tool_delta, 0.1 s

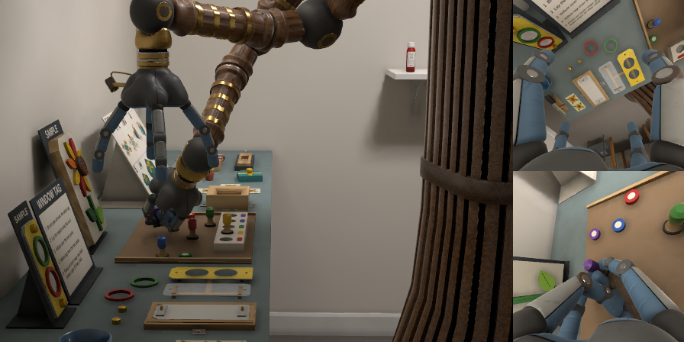R -246 516 1953, -42 68 60, 40 73 -55, 0, tips 0 35 118, 14 -1 181, 0 -3 154, -14 0 181. L -192 286 1504, 0 100 0, -20 0 98, 195, tips 0 110 179, 110 0 179, 0 -110 179, -110 0 179. Base. Camera 1365, 0 20 98, 100 0 0

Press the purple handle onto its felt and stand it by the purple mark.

R500510508499500500500t500500504i485500491m500497498r516500491 L500500500 B500500500
